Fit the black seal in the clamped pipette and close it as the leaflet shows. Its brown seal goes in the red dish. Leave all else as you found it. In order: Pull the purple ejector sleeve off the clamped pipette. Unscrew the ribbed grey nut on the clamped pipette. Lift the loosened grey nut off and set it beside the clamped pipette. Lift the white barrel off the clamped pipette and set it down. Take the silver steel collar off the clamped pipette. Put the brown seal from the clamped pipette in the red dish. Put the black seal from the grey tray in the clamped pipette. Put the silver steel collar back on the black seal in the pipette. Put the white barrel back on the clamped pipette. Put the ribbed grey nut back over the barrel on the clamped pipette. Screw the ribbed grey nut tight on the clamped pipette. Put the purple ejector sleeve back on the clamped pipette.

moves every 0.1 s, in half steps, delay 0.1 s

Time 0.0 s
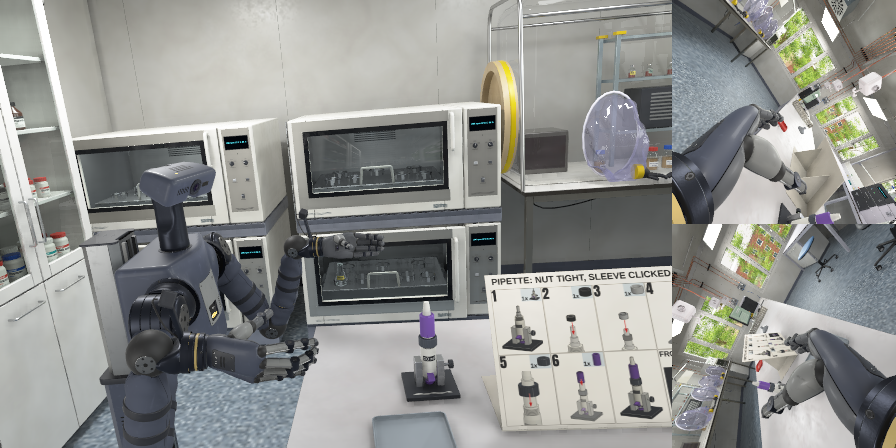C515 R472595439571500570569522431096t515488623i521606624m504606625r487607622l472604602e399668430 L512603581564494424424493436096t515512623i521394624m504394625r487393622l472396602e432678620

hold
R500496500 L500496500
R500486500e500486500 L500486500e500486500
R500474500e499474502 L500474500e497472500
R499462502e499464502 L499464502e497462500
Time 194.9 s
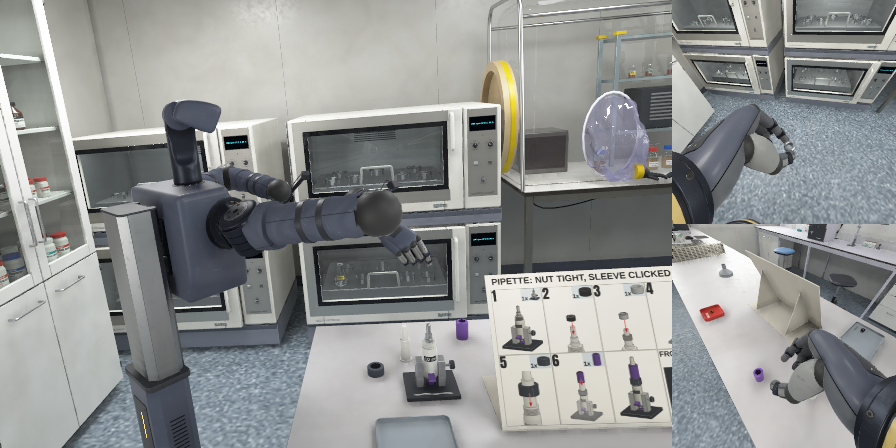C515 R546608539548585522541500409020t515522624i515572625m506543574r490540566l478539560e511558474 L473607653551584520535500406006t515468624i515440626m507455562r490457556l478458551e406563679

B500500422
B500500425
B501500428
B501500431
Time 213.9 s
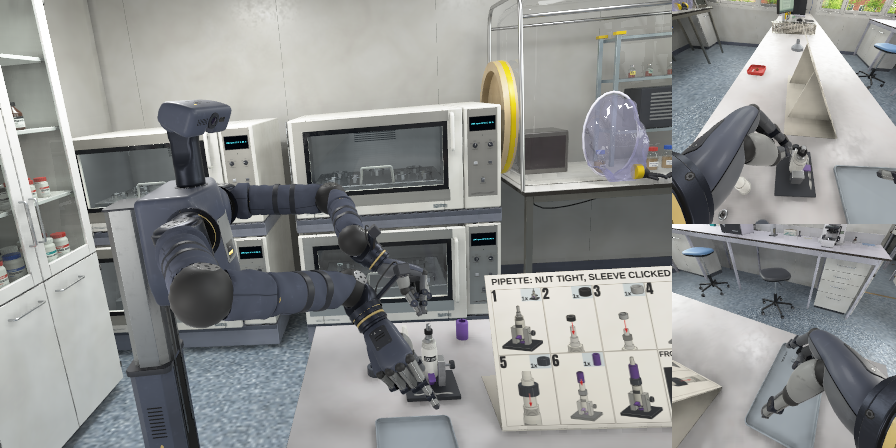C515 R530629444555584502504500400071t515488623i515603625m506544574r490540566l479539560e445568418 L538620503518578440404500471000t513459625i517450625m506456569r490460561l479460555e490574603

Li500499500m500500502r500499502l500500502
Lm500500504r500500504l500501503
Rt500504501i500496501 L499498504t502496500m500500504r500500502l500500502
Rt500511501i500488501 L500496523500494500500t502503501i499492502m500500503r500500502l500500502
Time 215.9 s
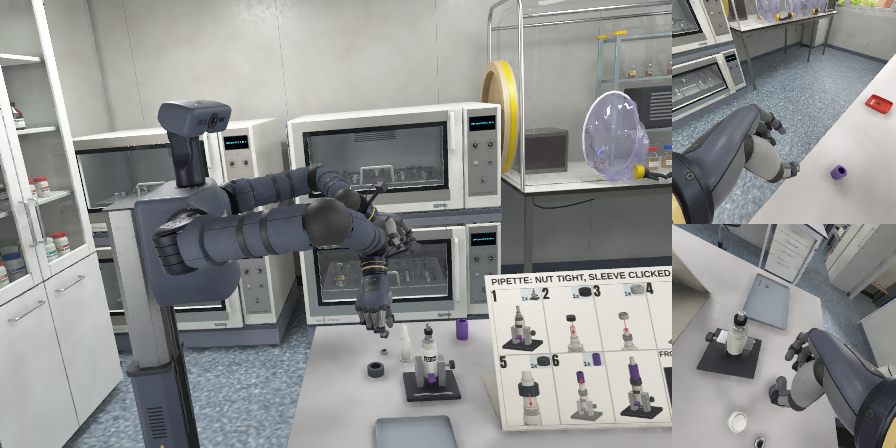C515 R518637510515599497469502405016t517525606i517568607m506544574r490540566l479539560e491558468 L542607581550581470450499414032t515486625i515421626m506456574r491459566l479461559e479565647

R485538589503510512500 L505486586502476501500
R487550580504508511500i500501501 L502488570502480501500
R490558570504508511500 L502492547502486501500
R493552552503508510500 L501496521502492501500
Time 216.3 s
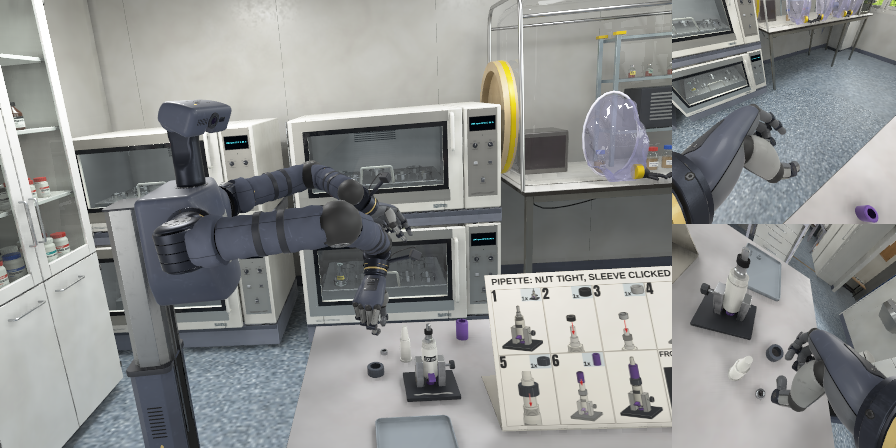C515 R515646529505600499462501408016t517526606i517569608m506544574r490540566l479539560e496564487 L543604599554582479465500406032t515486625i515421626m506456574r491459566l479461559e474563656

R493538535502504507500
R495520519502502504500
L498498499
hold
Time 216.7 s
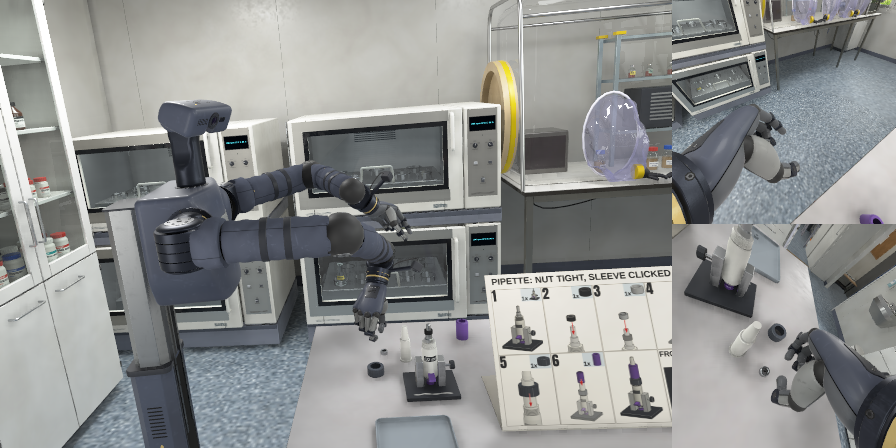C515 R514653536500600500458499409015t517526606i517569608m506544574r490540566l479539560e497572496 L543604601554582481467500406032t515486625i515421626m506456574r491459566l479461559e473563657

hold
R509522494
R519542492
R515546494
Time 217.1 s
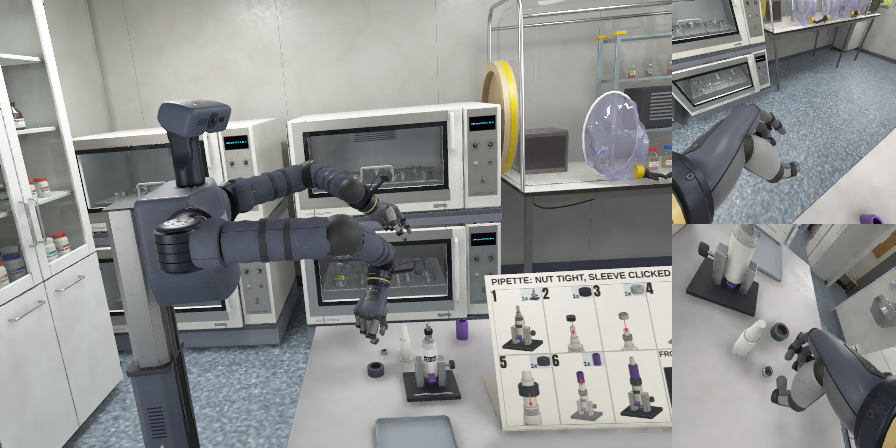C515 R516658535500600500458500409015t517526606i517569608m506544574r490540566l479539560e496575497 L543604601554582481467500406032t515486625i515421626m506456574r491459566l479461559e473563657

R508540496
R501530498
R498520499
R500510500
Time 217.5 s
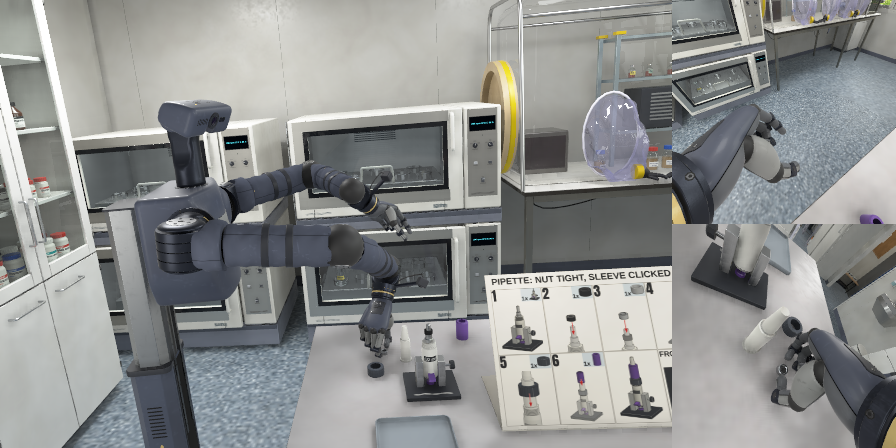C515 R517665535500600500458500409015t517526606i517569608m506544574r490540566l479539560e496579498 L543604601554582481467500406032t515486625i515421626m506456574r491459566l479461559e473563657

hold
R500500500
hold
Rt501504500i501496500
Rt501505500i501495500
Ri500495500
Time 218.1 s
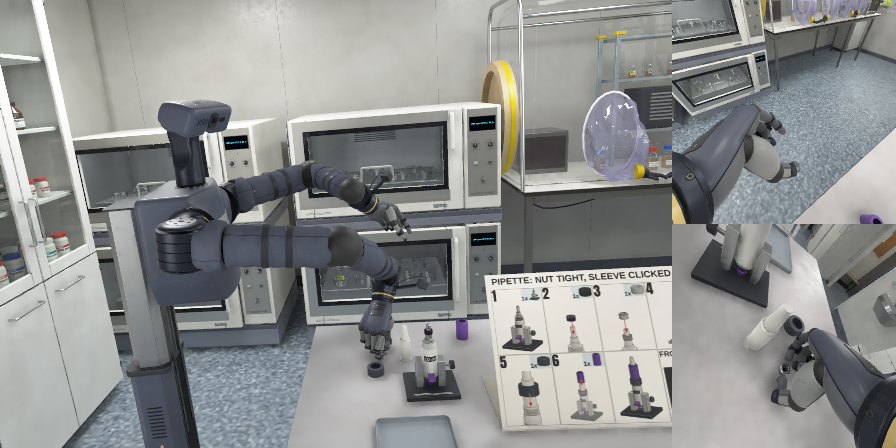C515 R517665535500600500459500409013t517527606i518567608m506544574r490540566l479539560e496579498 L543604601554582481467500406032t515486625i515421626m506456574r491459566l479461559e473563657

Ri500495500
Ri500495500
Rt500501500i501495500
R500498500t500498500i500499499
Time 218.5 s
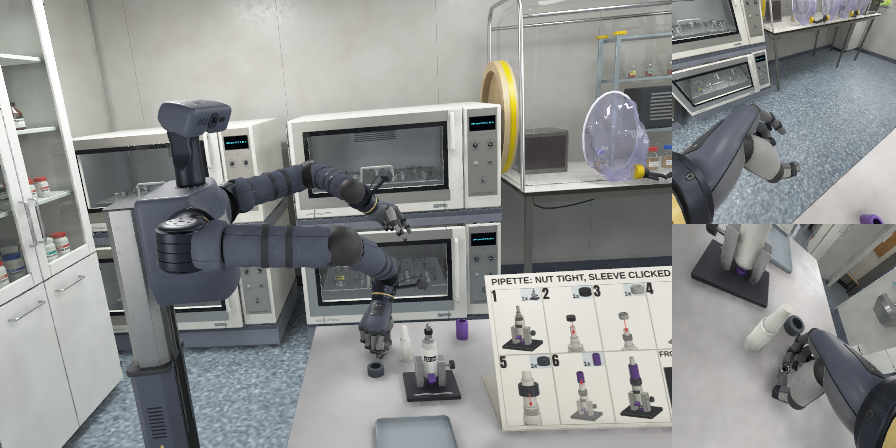C515 R517665535500600500459500409007t518530606i518561608m506544574r490540566l479539560e496579498 L543604601554582481467500406032t515486625i515421626m506456574r491459566l479461559e473563657

R500492500t500501499i500498498m500500499r500500499l500500499
R500486500t500504498i500496497m500500497r500500497l501500497
R500474500t501506498i501495498
R498464499t501506498i501494498m500500497r500500497l501501497
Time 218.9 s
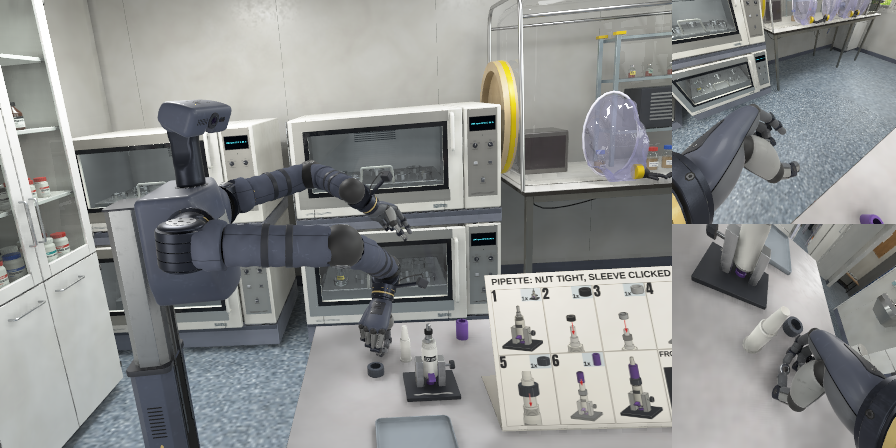C515 R517663535500600500459500409006t518531606i518560607m506544572r490540564l479539558e496577498 L543604601554582481467500406032t515486625i515421626m506456574r491459566l479461559e473563657

R498458499m500500497r500500497l501501497
R500458500i501493497m500500497
R500474500t500506497m500500497r500500497l500500498
hold
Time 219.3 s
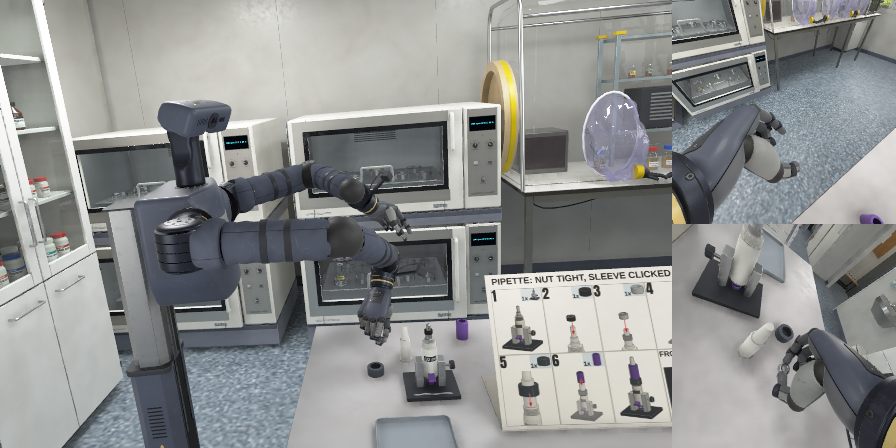C515 R517654535500600500459500409005t518532606i518560608m507544569r490540561l479540555e497572496 L543604601554582481467500406032t515486625i515421626m506456574r491459566l479461559e473563657

Rm500500497r500501497l500500498
hold
R498496496500498500500t500505497m500500497l500501498
R493482480500492500500m500500497r499501499
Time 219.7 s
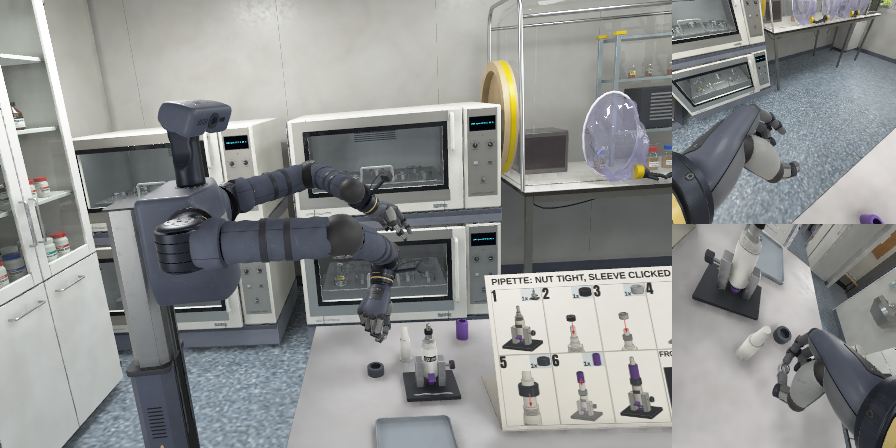C515 R517654535500600500459500409005t518532606i518560608m507544565r491541558l479540552e497572495 L543604601554582481467500406032t515486625i515421626m506456574r491459566l479461559e473563657

R490466460501484498500
R488450440503474500500
R490440427502468501500m500501499r500501499l500501499
R503438420502470501500e481438423
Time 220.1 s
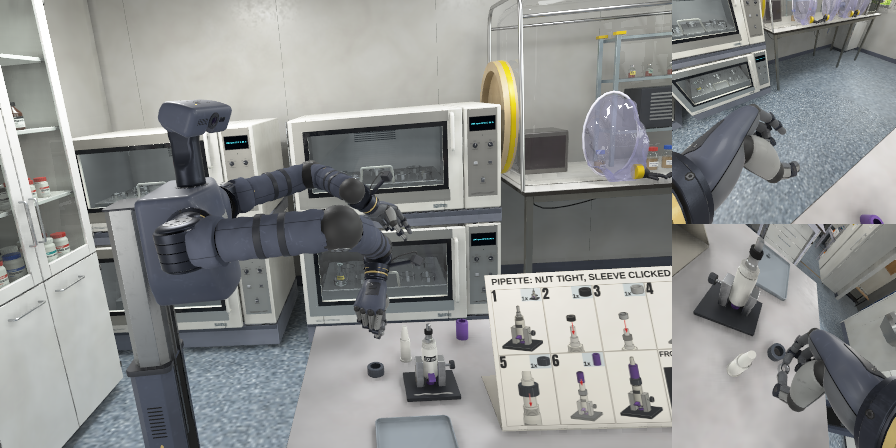C515 R515645525500600501473501404005t518532606i518560608m507544563r490541557l478541552e496565486 L543604601554582481467500406032t515486625i515421626m506456574r491459566l479461559e473563657

R519442422502470501500
R535446424500472500500
R547450425500474500500
R553452427500476500500
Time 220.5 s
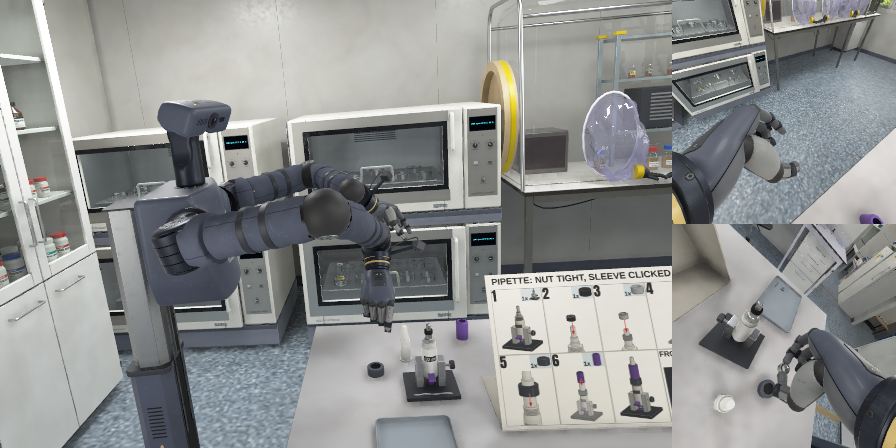C515 R521631506500600503498503400006t518532606i518560608m507545562r490542556l478542551e489552465 L543604601554582481467500406032t515486625i515421626m506456574r491459566l479461559e473563657

R552456431500480500500
R544466445500484500500
R532476461500488500500
R517486480498492499500
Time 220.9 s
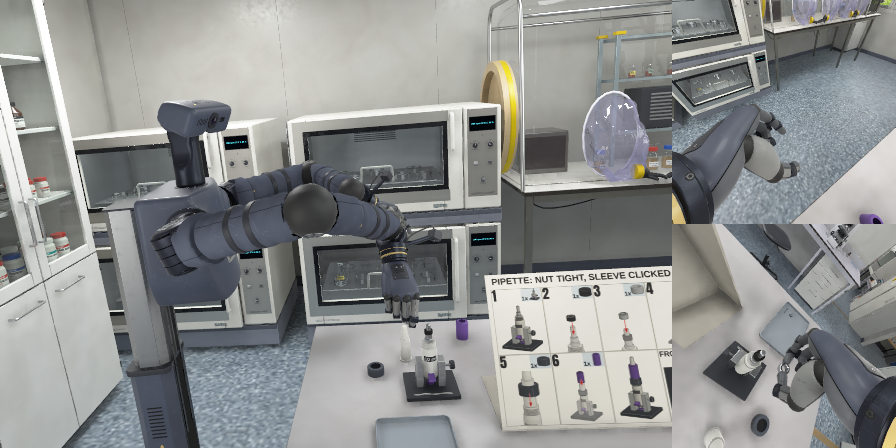C515 R531624493499600503511504401006t518532606i518560608m507545562r490542556l478542551e484548457 L543604600554582481467500406032t515486625i515421626m506456574r491459566l479461559e473563657

hold
hold
hold
R516502502
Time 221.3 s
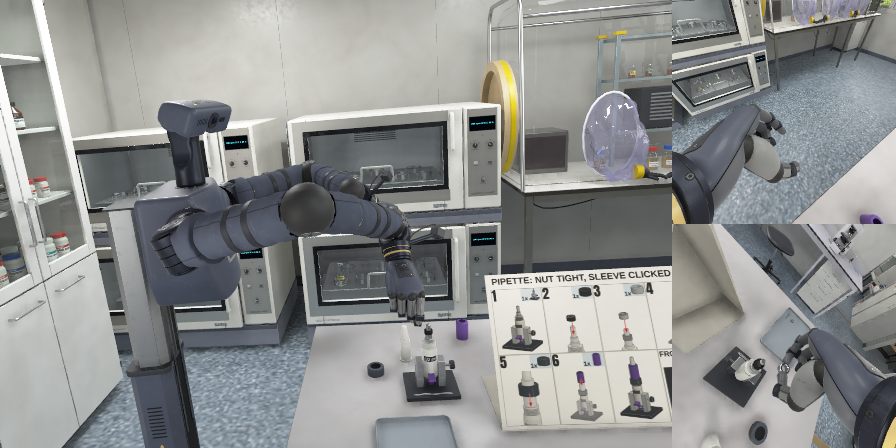C515 R532623492499600503512503401006t518532606i518560608m507545562r490542556l478542551e483548456 L543604601554582481467500406032t515486625i515421626m506456574r491459566l479461559e473563657

R534504505502500501500
R535508507
R526512505
R513514502501500498500
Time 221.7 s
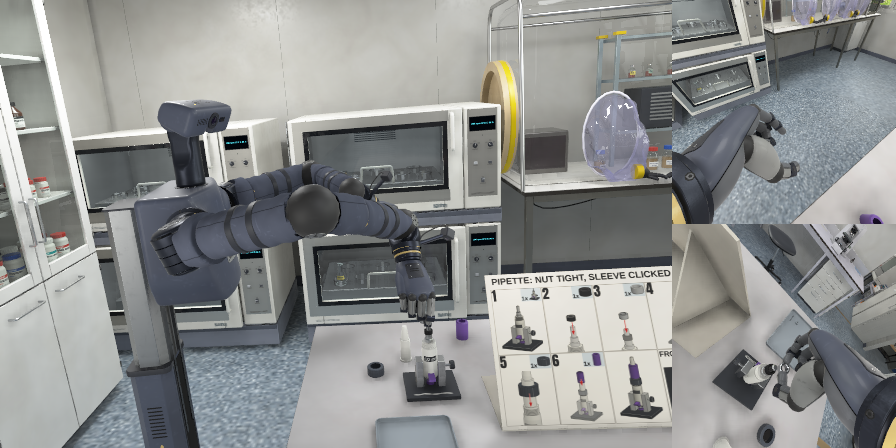C515 R538625493498600503512503401006t518532606i518560608m507545562r490542556l478542551e486549459 L543604601554582481467500406032t515486625i515421626m506456574r491459566l479461559e473563657

R503516500
R501518498
R500520500
hold
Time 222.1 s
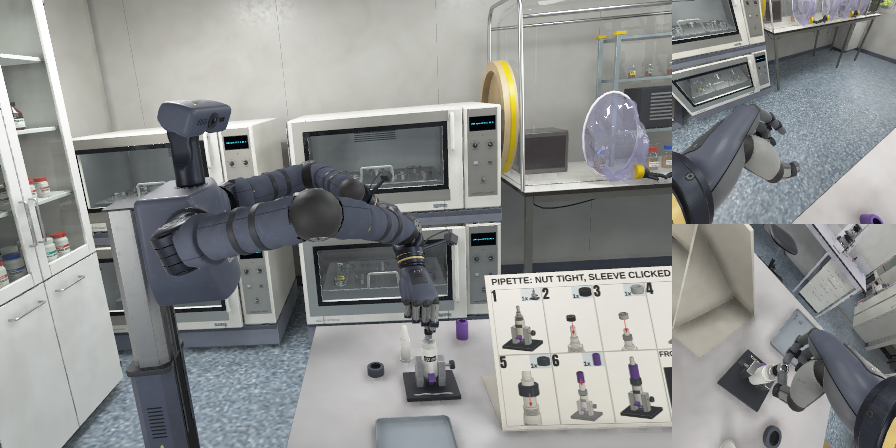C515 R539628494499600504512504401005t518532606i518560608m507545562r490542556l478542551e487552460 L543604601554582481467500406032t515486625i515421626m506456574r491459566l479461559e473563657

R498504499
hold
hold
Rt500504498i501495498r500501500
Rt500501499i500498499
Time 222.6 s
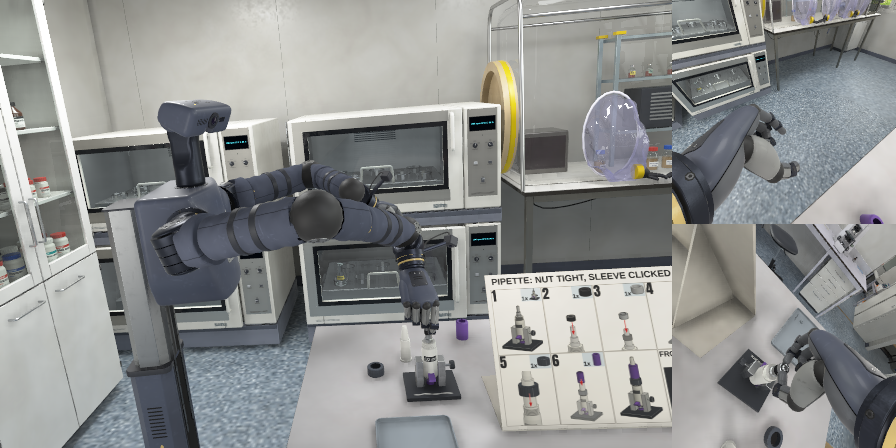C515 R539629494499600504512504401005t518532606i518560608m507545562r490542556l478542551e487552460 L543604601554582481467500406032t515486625i515421626m506456574r491459566l479461559e473563657

Rt500499500i500501500r500499500
Rt500497501i500502500r500499500
Rt500496501i500503500
Rt499495500i499504500
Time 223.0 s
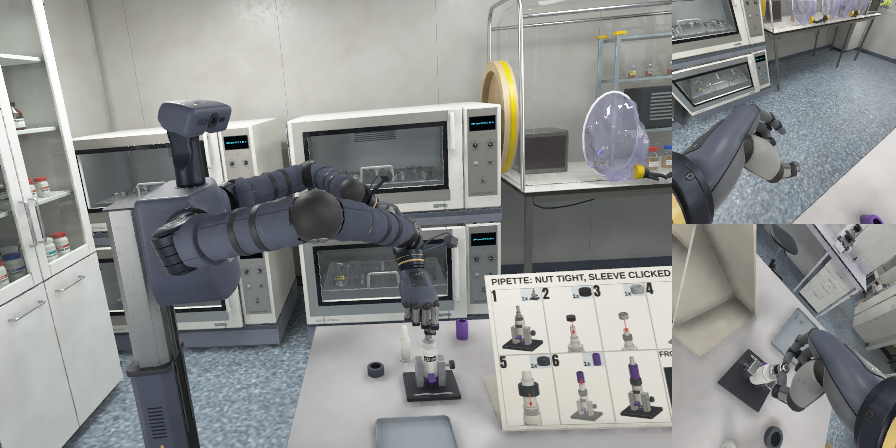C515 R539629493499600504512504401008t518530607i518562608m507545562r490542556l478542551e487552460 L543604601554582481467500406032t515486625i515421626m506456574r491459566l479461559e473563657

R500500500t498489500i498512500m500499505r500500503l500499503
Ri498512499m500498507r500499504
Rm500499508r500499508l501498506
Rm500500506l501499503
